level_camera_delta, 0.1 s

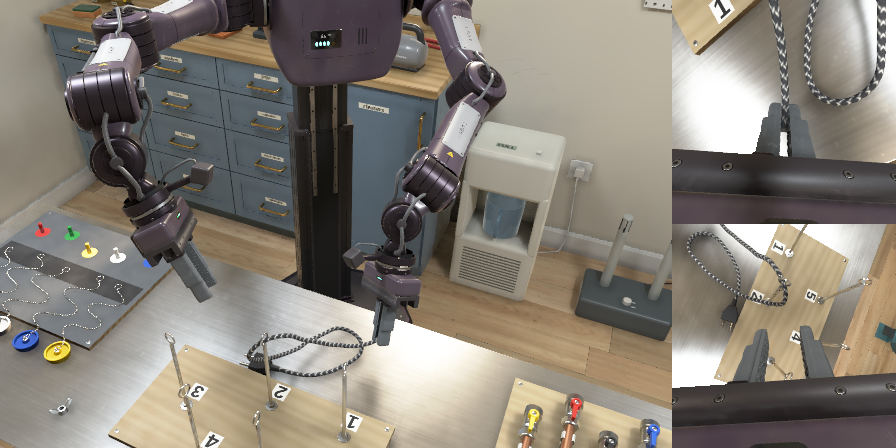R -187 590 625, 45 86 -23, 3 -27 -96, 30. L 75 796 713, -15 89 -44, -46 33 83, 6. Camera 841, 0 61 79, 100 0 0

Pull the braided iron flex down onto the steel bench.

R500500500500500500500 L502520501507493499494
